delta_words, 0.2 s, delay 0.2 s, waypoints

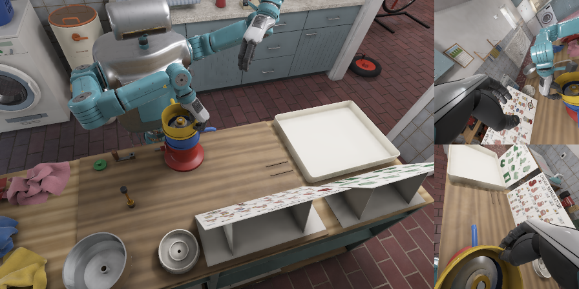R -56 699 640, -24 95 19, 81 31 -50, 0, tips 14 41 124, 23 53 125, 6 54 125. L 112 453 677, -7 98 -16, 41 18 90, 37, tips 15 -21 124, 24 -73 125, 7 -73 125. Base. Camera 1767, 3 79 61, 100 -4 0

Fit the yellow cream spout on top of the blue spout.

R down 11 near 1 tipaway 0t500518492i498493497m499492496 L left 1 down 1 close 1t500500500i500500500m500501500 B500500500
